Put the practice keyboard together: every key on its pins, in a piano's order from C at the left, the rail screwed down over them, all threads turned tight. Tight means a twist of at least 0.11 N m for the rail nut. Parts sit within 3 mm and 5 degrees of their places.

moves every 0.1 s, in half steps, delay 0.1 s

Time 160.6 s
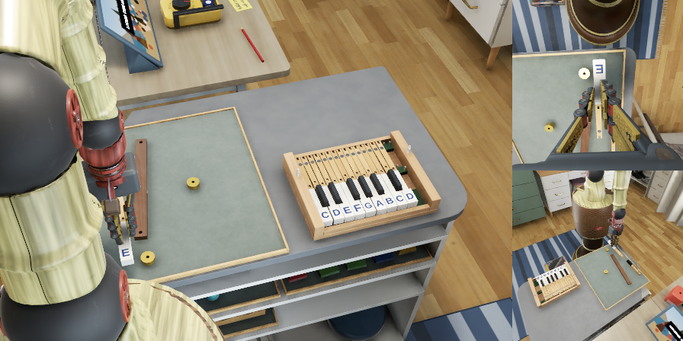C548 R444730422500600501404500472012e449563387

R604470532
R616492535496500498500
R620502535
R622502533498500497500
R620502535
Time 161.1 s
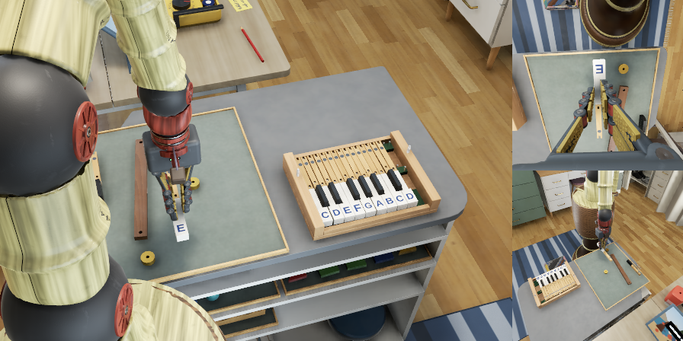C548 R474725432499600498404499472012e466563388

R619502533498500497500
R619502533
R622502536
R620504535498500497500
R620502535
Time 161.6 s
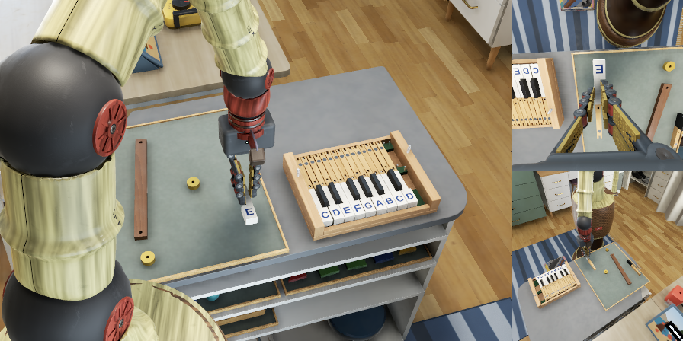C548 R509725442500600495404499473012e484569393

R620504535
R620502535499500496500
R618502534498500497500
R619502536
R619504536498500497500
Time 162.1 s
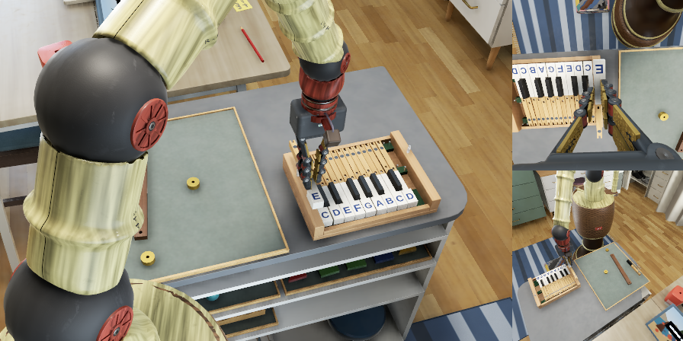C548 R542725452500600493404499473012e500578397

R618502534
R618502534
R618502534500500497500
R618502534
R615504534499498496500
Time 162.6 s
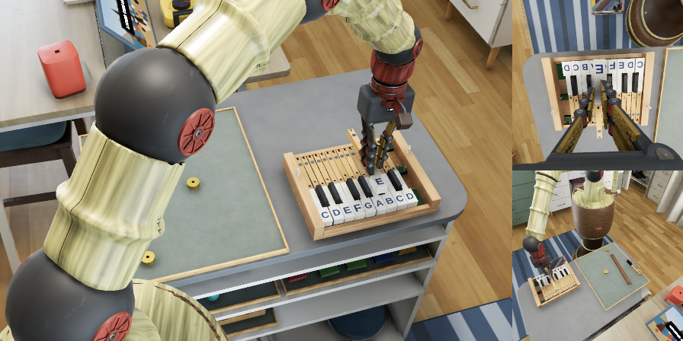C548 R574725461501600491404499473012e516594401

R600510530
R581520524499500498500
R549530514
R521536505500500497500
R503524500
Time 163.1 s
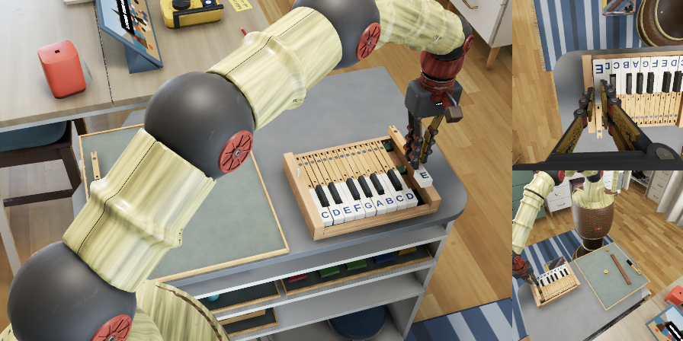C548 R589732466502599490404499473012e526611405

hold
hold
hold
hold
hold
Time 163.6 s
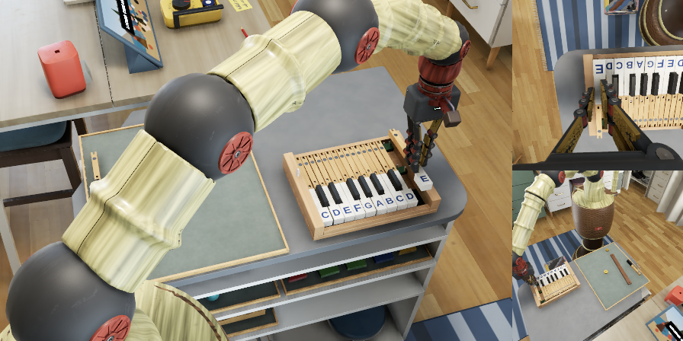C548 R589732466503599490404500473012e526611405

R499504498
R499510498503498500500
R498514497
R498512497
R499512498
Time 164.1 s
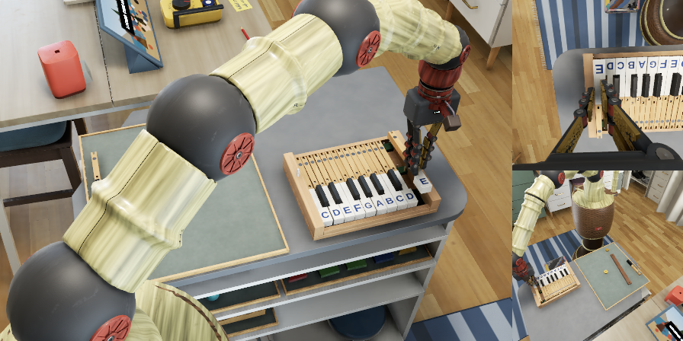C548 R589735466502600491404500472012e526613405

R499512498
R498512497
R498510497
R498512497
R497512500
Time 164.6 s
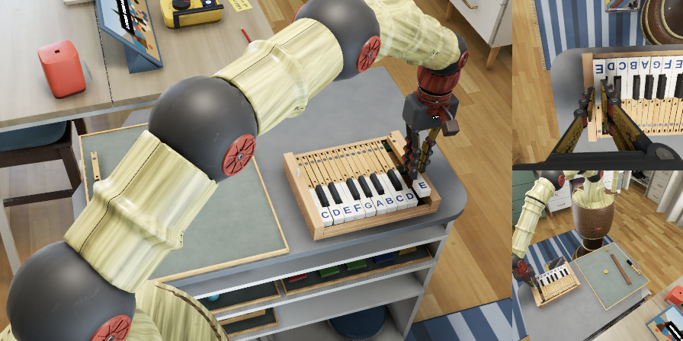C548 R589738466502600491404500472012e527615405

R497512500
R499510498499500498510
R499508498500500500505
hold
hold
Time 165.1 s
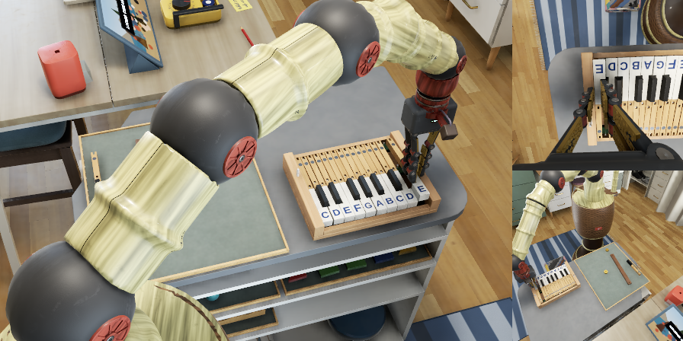C548 R589740466502600491404500472017e527617406

hold
hold
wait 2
R495484496
R488464496
R460448496
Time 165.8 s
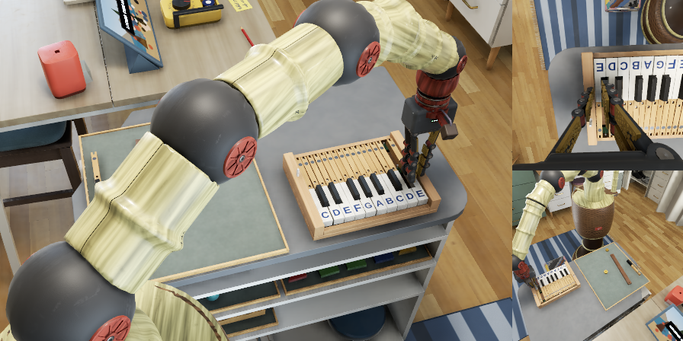C548 R589738466502600491404500472017e526613405

R425448495502500499500
R393466495
R375488493
R369502492501502502500
R372502493
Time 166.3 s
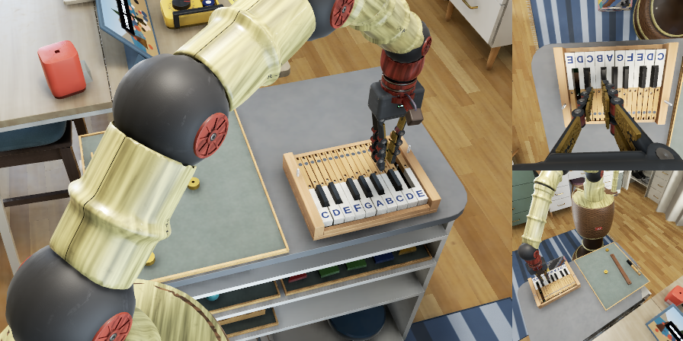C548 R564730465503600492404501472017e511594405

R371500491
R368500491502500503500
R368500491
R369500492
R371500494
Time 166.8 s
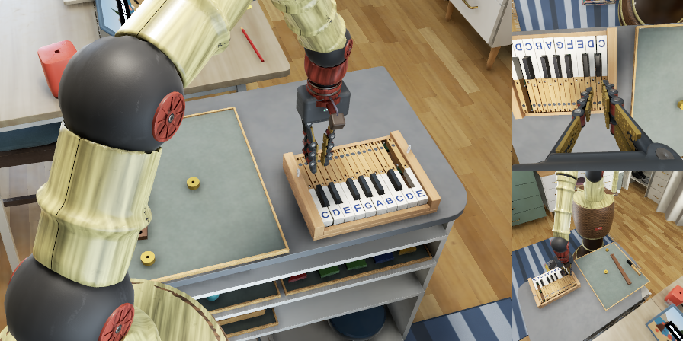C548 R526730463503600495404501472017e493583405

R369500492502500503500
R369500492
R369500492
R371500494501502502500
R371502494
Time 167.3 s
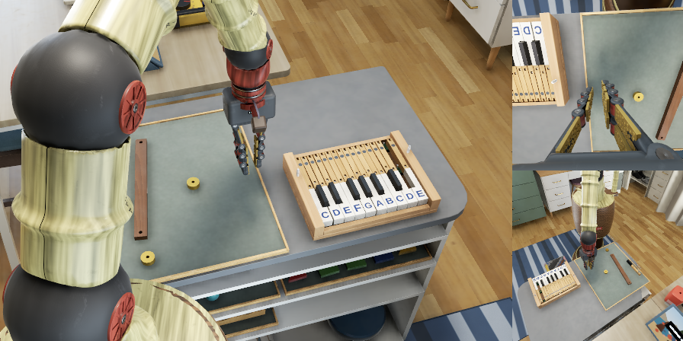C548 R494730462502600496404501472017e474577405

R371502494502500503500
R372502493
R372500493502500503500
R371500494
R371500494502500503500
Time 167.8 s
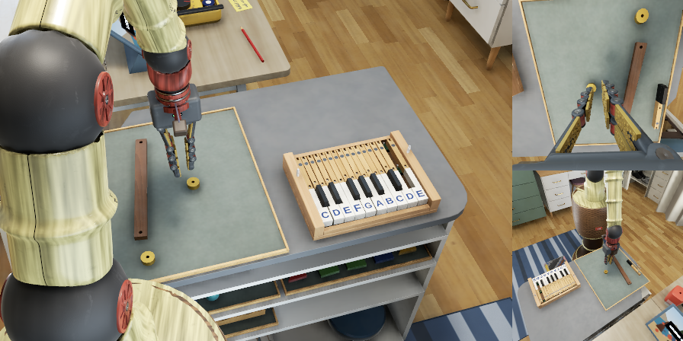C548 R460730461502600498404501473017e455574404

R372502496
R374504496
R383512495502500503500
R413532495
R446552497
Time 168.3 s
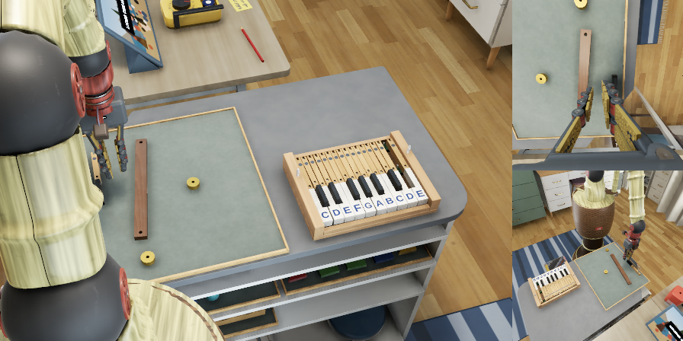C548 R425732459502600500404501473017e437576404

R476558500
R494548502
R501526502
R503510498
hold
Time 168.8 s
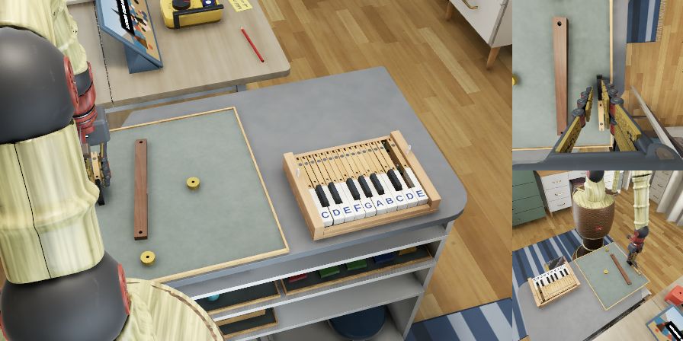C548 R421742459500600500404500473017e434583408

hold
hold
hold
hold
R504500499
hold
